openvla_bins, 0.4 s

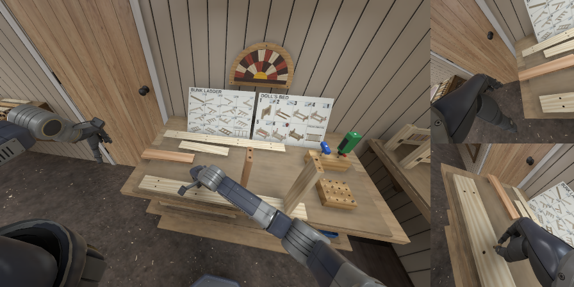R -82 187 720, -2 69 73, -50 -64 59, 0, tips 15 38 124, 16 56 126, 7 45 64, -10 42 57, -22 42 52. L -417 22 587, 0 72 69, 21 68 -71, 92, tips 15 8 124, 21 -97 127, 4 -102 125, -12 -102 122, -28 -101 104. Base. Head 10 44. Camera 1518, 0 -72 -69

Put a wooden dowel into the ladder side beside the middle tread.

128 129 129 128 128 128 1 127 121 130 127 135 130 128 128 128 128 128 128 128 128 128 128 128 128 128 128 128 245 128 128 128 128 128 128 128 128 128 128 128 128 128 128 128 128 128 128 128 128
